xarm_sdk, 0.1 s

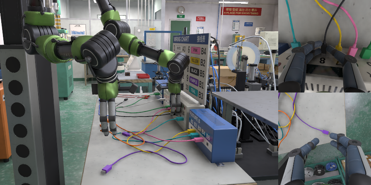R 331 -348 133, 7 -5 -100, 11 -99 6, 28, tips 0 -23 145, 12 21 146, -12 22 147. L 516 84 58, 1 -8 -100, -22 97 -8, 9, tips 0 12 144, 12 -15 146, -12 -14 146. Base. Camera 497 -981 383, -13 97 -22, 99 13 0
right.set_servo_cartesian([330.7, -348.0, 132.8, 176.6, -3.5, 6.7])
right.set_gripper_position(189)
right.move_thumb(0.0, -23.3, 145.4)
right.move_index(11.5, 21.2, 146.2)
right.move_middle(-11.5, 22.3, 146.9)
left.set_servo_cartesian([516.0, 83.8, 58.0, -175.2, -0.4, -167.3])
left.set_gripper_position(63)
left.move_thumb(0.0, 11.9, 143.9)
left.move_index(11.5, -14.7, 146.4)
left.move_middle(-11.5, -14.4, 146.0)
base.move(0.0, 0.0, 0.0)

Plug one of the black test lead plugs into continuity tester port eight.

right.set_servo_cartesian([331.3, -347.7, 132.6, 176.6, -3.4, 6.8])
right.move_index(11.5, 21.2, 146.1)
right.move_middle(-11.5, 22.8, 147.5)
left.set_servo_cartesian([526.4, 86.0, 58.6, -175.2, 0.1, -169.8])
left.set_gripper_position(0)
left.move_thumb(0.0, -15.4, 128.0)
left.move_index(11.5, 9.4, 135.4)
left.move_middle(-11.5, 9.2, 135.4)
base.move(0.1, 0.0, 0.0)
